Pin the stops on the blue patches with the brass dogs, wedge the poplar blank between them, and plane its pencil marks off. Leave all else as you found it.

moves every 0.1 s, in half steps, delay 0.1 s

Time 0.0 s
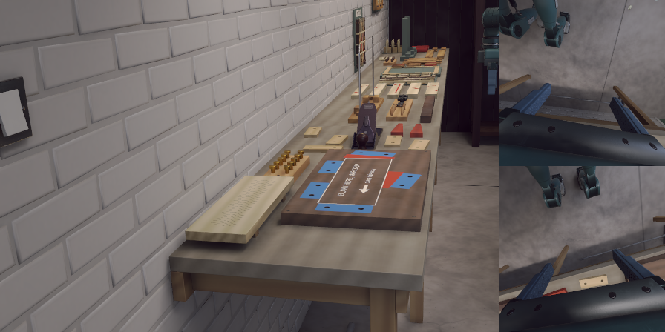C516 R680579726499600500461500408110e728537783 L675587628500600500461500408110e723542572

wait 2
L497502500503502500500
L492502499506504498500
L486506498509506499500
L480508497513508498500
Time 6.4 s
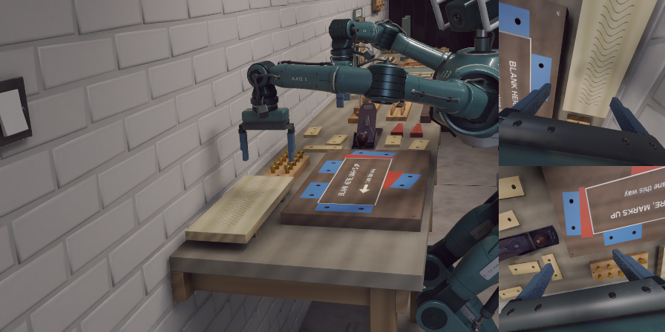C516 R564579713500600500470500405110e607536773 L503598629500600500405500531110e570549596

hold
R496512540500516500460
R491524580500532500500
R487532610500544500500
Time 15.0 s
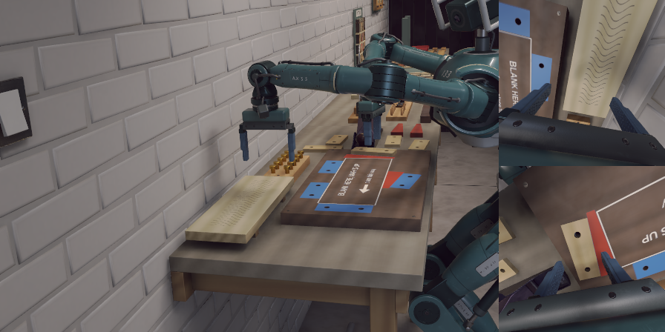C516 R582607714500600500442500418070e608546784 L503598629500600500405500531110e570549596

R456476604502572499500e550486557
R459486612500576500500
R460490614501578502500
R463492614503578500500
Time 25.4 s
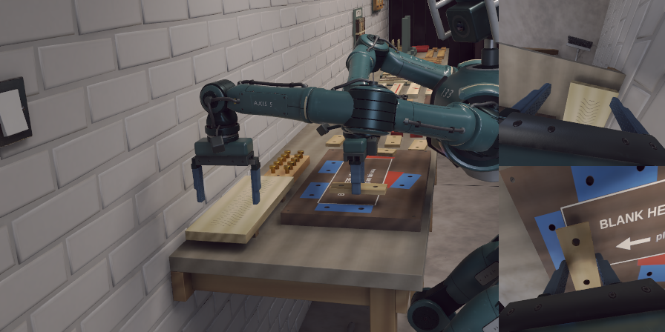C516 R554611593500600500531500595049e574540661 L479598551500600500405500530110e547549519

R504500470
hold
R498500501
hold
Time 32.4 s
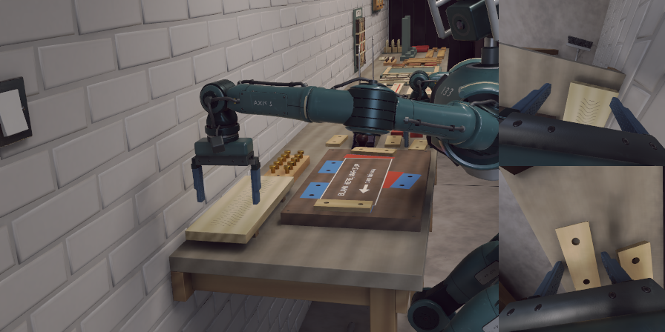C516 R630626746500600500408500539068e700573721 L479598551500600500405500530110e547549519

hold
hold
hold
hold
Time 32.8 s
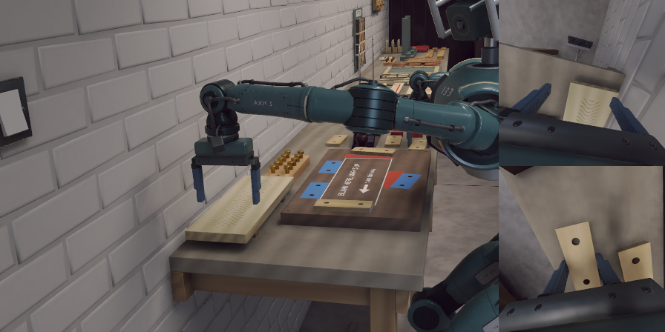C516 R630626746500600500408500539049e700573721 L479598551500600500405500530110e547549519

R500494500
R500468500
R495438496e495504506
R478418476
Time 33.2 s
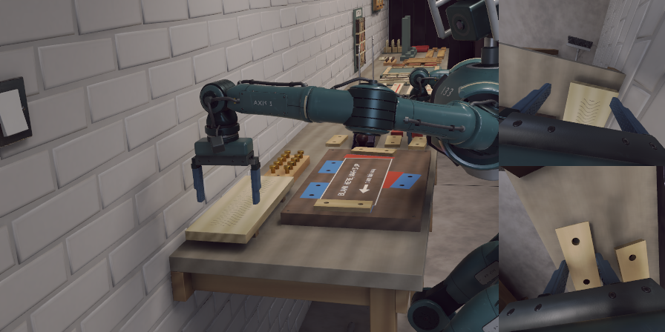C516 R629620746500600500408500539049e700573722 L479598551500600500405500530110e547549519

R458420454e466486531
R436448427499498498500e451476542
R421484409e434484552
R413502402500498500500
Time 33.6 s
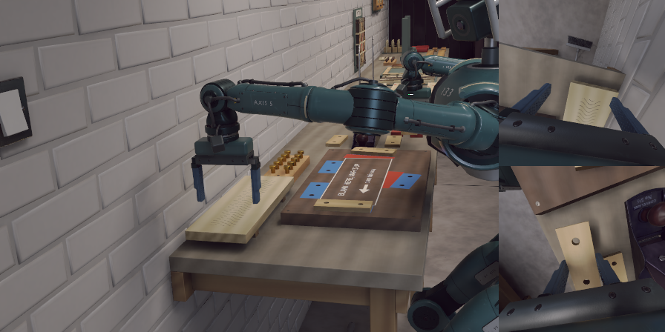C516 R617609732501600500408501539049e690570730 L479598551500600500405500530110e547549519

R412504400498498501500
R413502398498496501500
R413504398
R412504400498498501500
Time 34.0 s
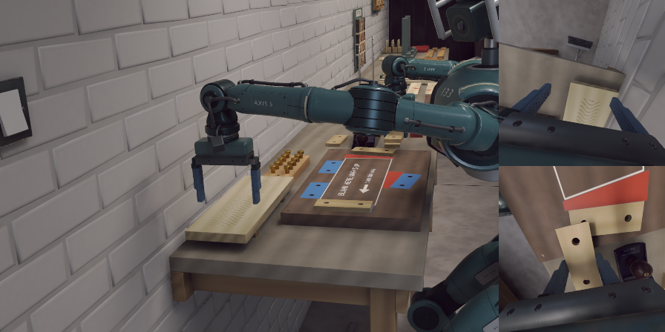C516 R599609711501600500407501537049e666569741 L479598551500600500405500530110e547549519

R413502402498498501500
R412502400e343490503
R413504402500498503500
R412502400500498503500
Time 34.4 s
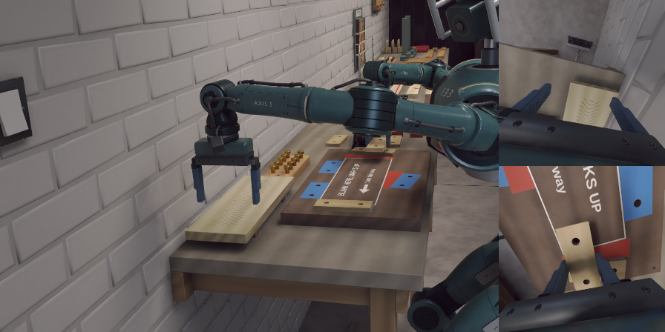C516 R581610691501600500406501535049e633567742 L479598551500600500405500530110e547549519

R412502400498498501500
R412502403500498500500
R411504401501496502500e375488434
R411504401
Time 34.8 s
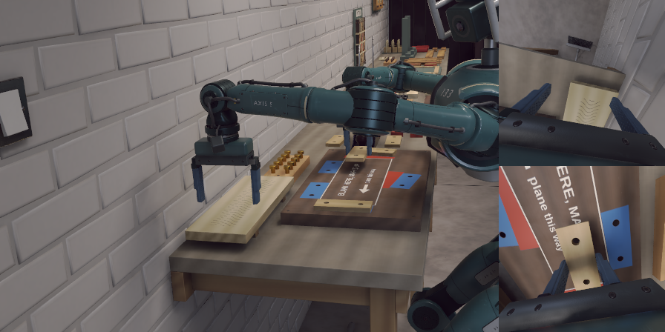C516 R563610670501600500406501533049e604566731 L479598551500600500405500530110e547550519

R412502403500498503500
R412502403498498501500
R412504403498498501500
R415502408500498503500
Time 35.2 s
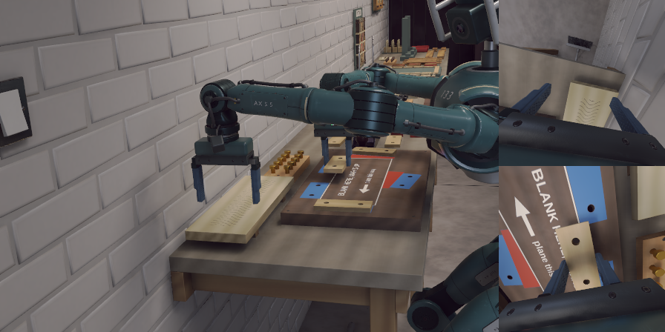C516 R545611649501600500405501532049e584565712 L479598551500600500405500530110e547550519

R426502423500498503500
R453500455
R480500485
hold
